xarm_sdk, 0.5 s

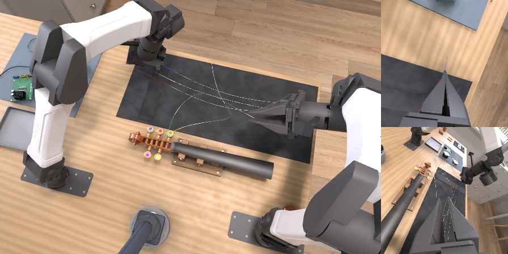R 289 -181 205, 5 91 -42, 72 26 65, 16. L 443 205 44, 2 34 -94, 99 14 8, 0. Camera 45 -99 758, 32 9 -94, 25 -97 0
right.set_servo_cartesian([289.3, -180.6, 205.2, 123.1, -39.5, 154.3])
right.set_gripper_position(176)
left.set_servo_cartesian([442.6, 205.3, 44.2, 175.4, -19.2, 99.8])
left.set_gripper_position(0)

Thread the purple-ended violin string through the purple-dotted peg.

right.set_servo_cartesian([289.3, -180.7, 205.2, 123.1, -39.5, 154.2])
left.set_servo_cartesian([395.9, 184.7, 94.1, 172.1, -2.4, 110.5])
